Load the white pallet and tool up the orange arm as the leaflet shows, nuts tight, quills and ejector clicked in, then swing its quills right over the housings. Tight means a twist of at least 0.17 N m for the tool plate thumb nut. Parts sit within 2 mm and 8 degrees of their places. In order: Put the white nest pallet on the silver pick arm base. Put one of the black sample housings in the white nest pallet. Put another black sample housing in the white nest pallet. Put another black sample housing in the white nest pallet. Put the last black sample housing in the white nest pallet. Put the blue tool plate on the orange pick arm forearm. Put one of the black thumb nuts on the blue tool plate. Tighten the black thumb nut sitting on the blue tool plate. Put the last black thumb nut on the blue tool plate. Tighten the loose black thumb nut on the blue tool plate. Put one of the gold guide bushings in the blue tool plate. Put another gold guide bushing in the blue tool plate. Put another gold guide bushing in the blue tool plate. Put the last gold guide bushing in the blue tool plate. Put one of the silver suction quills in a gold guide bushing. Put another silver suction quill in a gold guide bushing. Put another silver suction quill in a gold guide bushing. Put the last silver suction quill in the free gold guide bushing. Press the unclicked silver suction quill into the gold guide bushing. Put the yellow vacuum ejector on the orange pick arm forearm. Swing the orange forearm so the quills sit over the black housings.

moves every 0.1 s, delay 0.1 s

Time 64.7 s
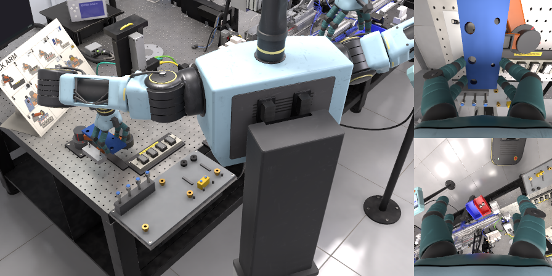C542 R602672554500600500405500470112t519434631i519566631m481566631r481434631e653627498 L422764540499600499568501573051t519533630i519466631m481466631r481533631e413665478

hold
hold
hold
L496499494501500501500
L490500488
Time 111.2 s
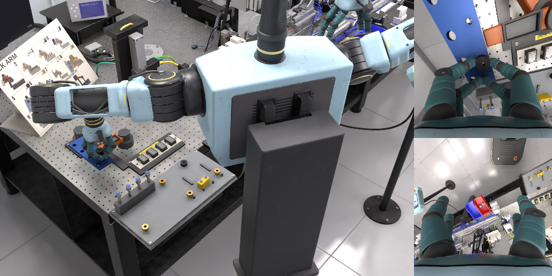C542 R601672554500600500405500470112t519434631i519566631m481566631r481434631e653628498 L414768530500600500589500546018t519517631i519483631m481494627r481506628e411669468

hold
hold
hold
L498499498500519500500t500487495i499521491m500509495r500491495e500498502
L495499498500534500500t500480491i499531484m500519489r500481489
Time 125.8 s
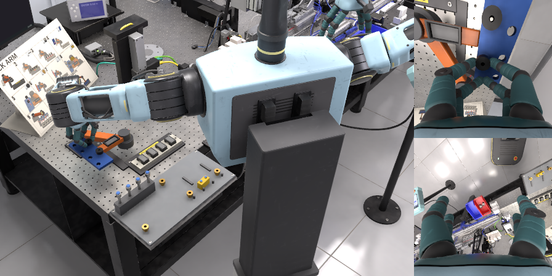C542 R602672554500600500405500470112t519434631i519566631m481566631r481434631e653628498 L397767547502600503445503417017t519517630i519483631m481495627r481506627e416679479

hold
L502500501499514501500
L504500503498530502500t500489496i500520491m500506497r500494497
L507500505498549502500e503498510
L509500505499562502500t500489497i500519492
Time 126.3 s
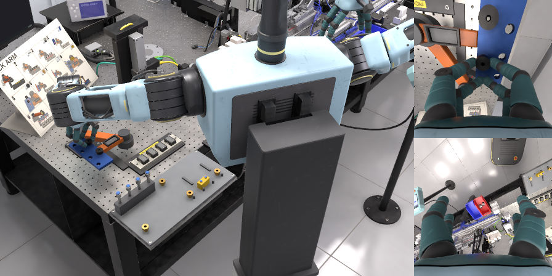C542 R602672554500600500405500470112t519434631i519566631m481566631r481434631e653628498 L398767547501600501435502424017t519517630i519483631m481494627r481506627e417680480

L510500503500570501500m500505498r500494498
L511500501500573500500t500489497i500518493
L512500499500574500500
L512500497500575500500
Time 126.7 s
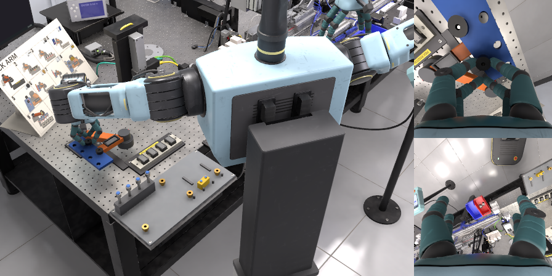C542 R602672554500600500405500470112t519434631i519566631m481566631r481434631e653628498 L401767549500600500401500486018t519517631i519483631m481494627r481506628e417679482

L511500494500575500500
L510500492500575500500
L508500490500575500500
L506500489500575500500
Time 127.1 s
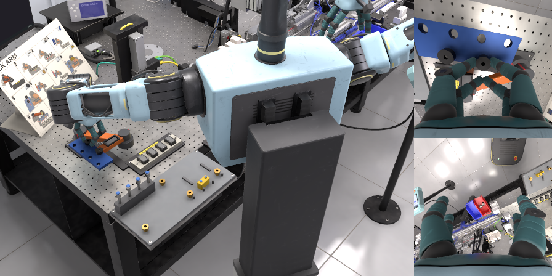C542 R602672554500600500405500470112t519434631i519566631m481566631r481434631e653628498 L404767548500600500424500565018t519517631i519483631m481494628r481506628e416678480

L503500488500575499500
L501500488500576499500
L499500488500576499500e497495492
L497500488500575500500e497495493
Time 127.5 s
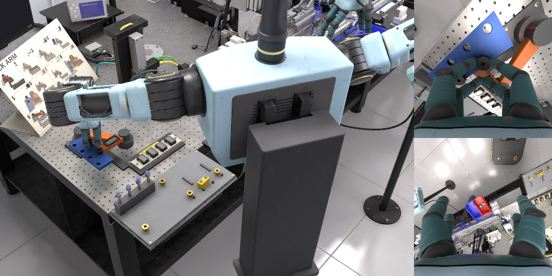C542 R602672554500600500405500470112t519434631i519566631m481566631r481434631e653628498 L406767545500600500498500600018t519517631i519483631m481494628r481506628e415677477

L494500489500575500500e497494495
L492501490500575500500
L490500492500575500500
L489500494500575500500
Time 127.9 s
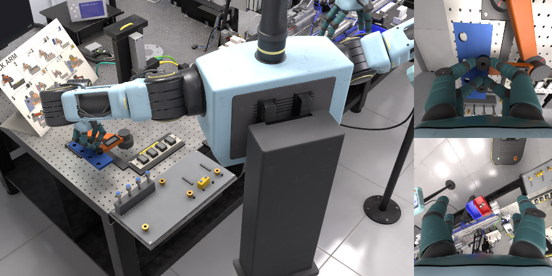C542 R602672554500600500405500470112t519434631i519566631m481566631r481434631e653628498 L404767541500600500573500568018t519517631i519483631m481494628r481506628e414676474

L489500497500575500500
L488500499500576500500
L489500502500576500500
L490500504500574500500
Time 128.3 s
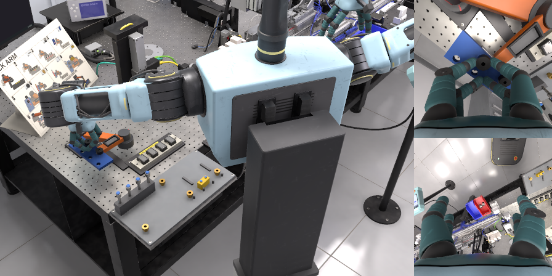C542 R602672554500600500405500470112t519434631i519566631m481566631r481434631e653628498 L401767540500600500600500491018t519517631i519483631m481494628r481506628e414675474

L492500505500566500500
L494500505500555501500
L497500503500536501500
hold
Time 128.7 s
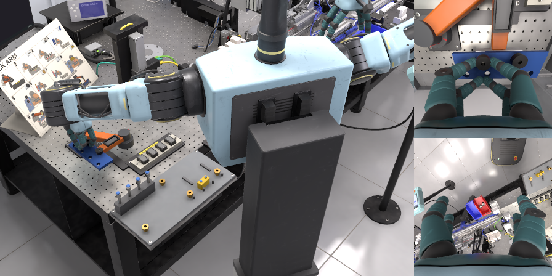C542 R602672554500600500405500470112t519434631i519566631m481566631r481434631e653628498 L398767542500600500566500425018t519517631i519483631m481494628r481506628e415676476

L499500500500507500500
hold
hold
hold
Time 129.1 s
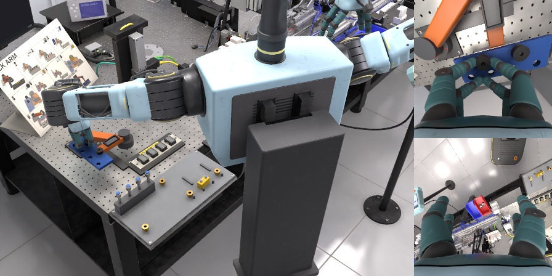C542 R602672554500600500405500470112t519434631i519566631m481566631r481434631e653628498 L397767542500600500552500415018t519517631i519483631m481494628r481506628e415676477

hold
Lt500494498i500509497m500503499r500497499
Lt500499500i500499500m500501500r500501500
Lt500502500i500498500m500498500r500502500
Lt500504500i500496500m500496500r500504500
Lt500507500i500494500m500489501r500510501
Lm500488502r500511502
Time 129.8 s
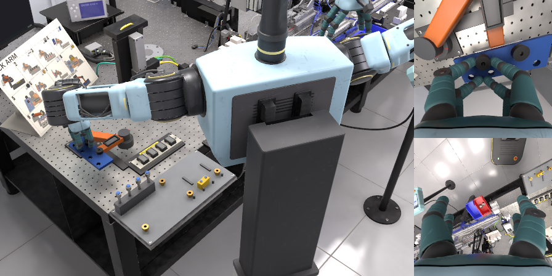C542 R602672554500600500405500470112t519434631i519566631m481566631r481434631e653628498 L397767542500600500553500415023t519520631i519481631m481492628r481509628e415677477

Lt500502500i500498500m500489503r500510503
Lm500493502r500507502
L503499499500492500500m500495501r500505501
L506498499500479500500t500499500
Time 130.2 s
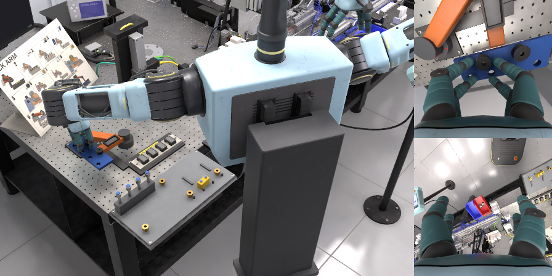C542 R602672554500600500405500470112t519434631i519566631m481566631r481434631e653628498 L397767542500600500553500415032t519524632i519477631m481480631r481520631e415677477

L509498500500462500500
L510499501500445500500e500498501
L510499501500434500500e500499502
L508499501500428500500e500498502
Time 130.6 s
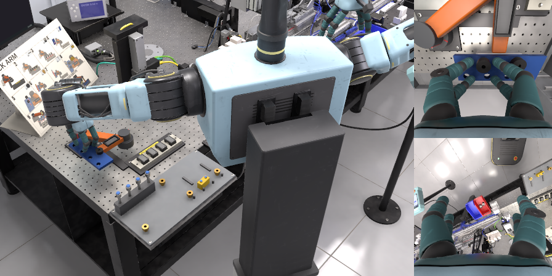C542 R602672554500600500405500470112t519434631i519566631m481566631r481434631e653628498 L399767542500600500578500438030t519523631i519477631m481477631r481523631e415676476

L506499500500425500500
L505500500500424500500
L505500500500424500500
L504500501500425501500
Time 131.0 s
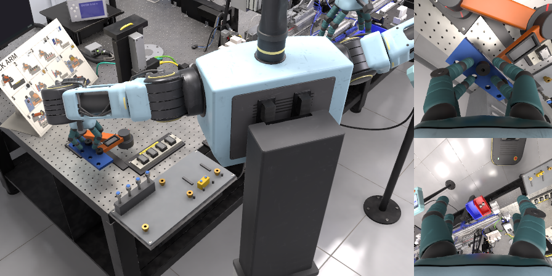C542 R602672554500600500405500470112t519434631i519566631m481566631r481434631e653628498 L402767543500600500599500515030t519523631i519477631m481477631r481523631e415676476

L504499501500425501500
L503499502500425500500
L503499503500425500500
L502499503500424500500
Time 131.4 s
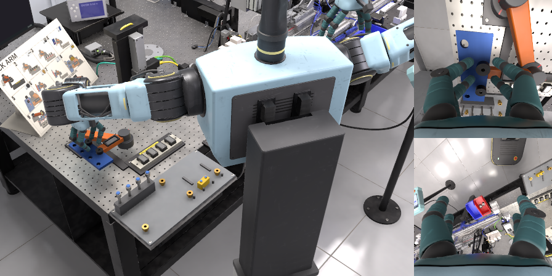C542 R602672554500600500405500470112t519434631i519566631m481566631r481434631e653628498 L403767544500600500554500584030t519523631i519477631m481477631r481523631e415677477

L501499504500424500500
L500500504500424500500e502500506
L499500503500425500500
L498500502500425501500
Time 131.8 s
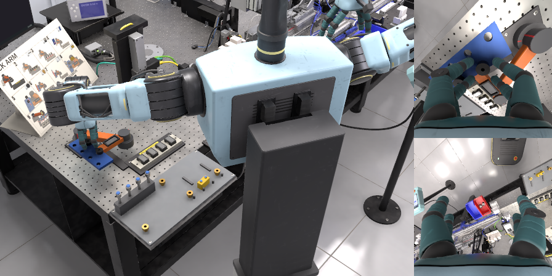C542 R602672554500600500405500470112t519434631i519566631m481566631r481434631e653628498 L403767545500600500483500599030t519523631i519477631m481477631r481523631e415677478

L497499502500425501500
L497499501500425500500
L496499501500425500500
L496499500500424500500
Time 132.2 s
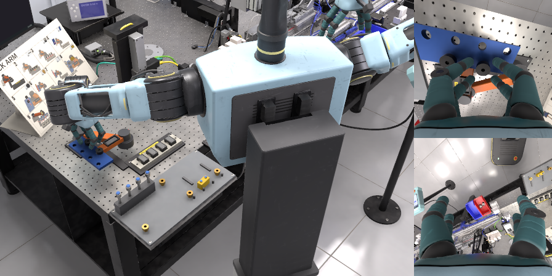C542 R602672554500600500405500470112t519434631i519566631m481566631r481434631e653628498 L402767546500600500410500544030t519523631i519477631m481477631r481523631e416678479

L496500499500424500500
L496500498500424500500
L495499497500425500500
L493499497500425500500
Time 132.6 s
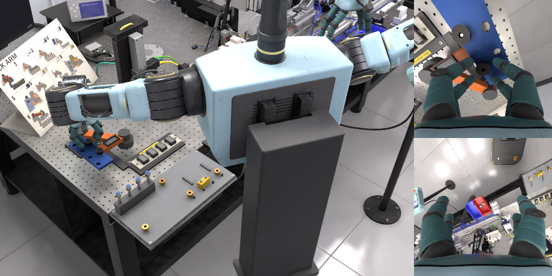C542 R602672554500600500405500470112t519434631i519566631m481566631r481434631e653628498 L401767546500600500408500461030t519523631i519477631m481477631r481523631e416679479

L491499497500430500500e500498503
L491499497500439500500e500498503
L492499497500455500500t500488500i500512500m500511500r500489500
L495499498500473500500
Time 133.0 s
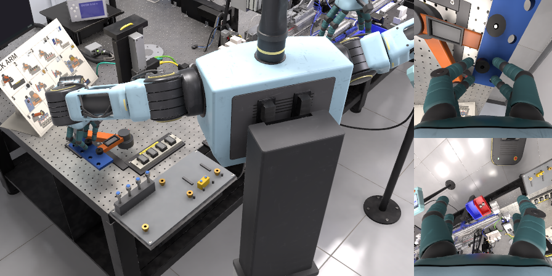C542 R602672554500600500405500470112t519434631i519566631m481566631r481434631e653628498 L398767546500600500463500407030t519523631i519477631m481477631r481523631e416678479

Lt500497499i500503499m500502500r500498500
Lt500496497i500507497m500504498r500496498
Lt500491496i500513494m500509496r500491496
L500500499t500489495i500516493m500513494r500487494
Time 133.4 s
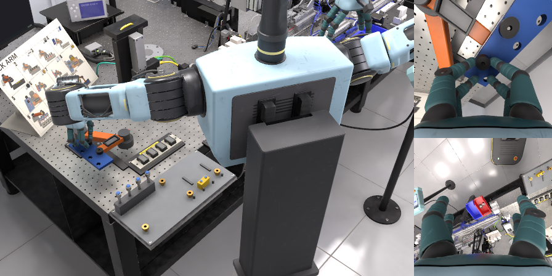C542 R602672554500600500405500470112t519434631i519566631m481566631r481434631e653628498 L397767545501600500485500401020t519518631i519482631m481484631r481516631e416678479

L501499500500508501500
L501499502500521500500t500488496i500516494m500507497r500493497
L503499505500539500500
L505499507500555500500i500517494
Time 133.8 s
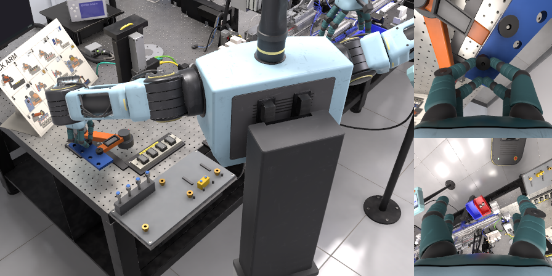C542 R602672554500600500405500470112t519434631i519566631m481566631r481434631e653628498 L397767546500600500478500403018t519517630i519483631m481494627r481506627e416678480

L507499508500567500500
L509499507500573500500
L511499506500575500500
L512499503500576500500
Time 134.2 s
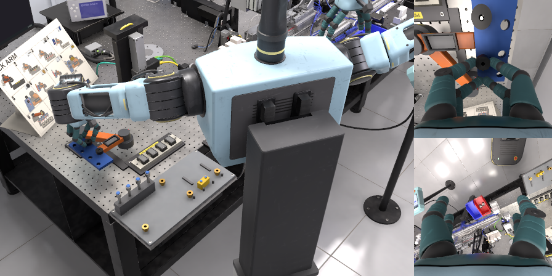C542 R601672554500600500405500470112t519434631i519566631m481566631r481434631e653628498 L398767548500600500422500438018t519517631i519483631m481494627r481506627e417679482

L512499501500576500500
L512499498500576499500
L512499496500576499500
L511499493500576500500
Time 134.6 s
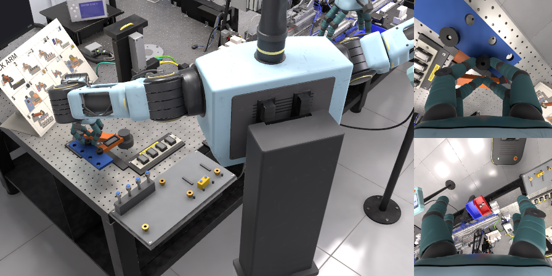C542 R602672554500600500405500470112t519434631i519566631m481566631r481434631e653628498 L402767549500600500402500518018t519517631i519483631m481494627r481506627e417679482

L510499491500576500500
L508499489500576500500
L506499488500576499500e496494492
L503499487500576499500e496493492
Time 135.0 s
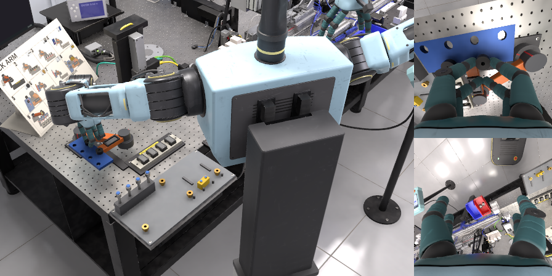C542 R602672554500600500405500470112t519434631i519566631m481566631r481434631e653628498 L405767547500600500440500580018t519517631i519483631m481494627r481506627e416678479

L500499487500576500500
L498499487500576500500
L496499488500576500500
L493499489500576500500
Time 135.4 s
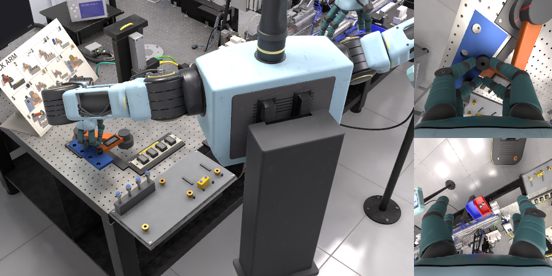C542 R602672554500600500405500470112t519434631i519566631m481566631r481434631e653628498 L406767543500600500531500595018t519517631i519483631m481494627r481506627e415676476

L491499491500576500500
L490499493500576500500
L489499496500576500500
L488499498500576500500
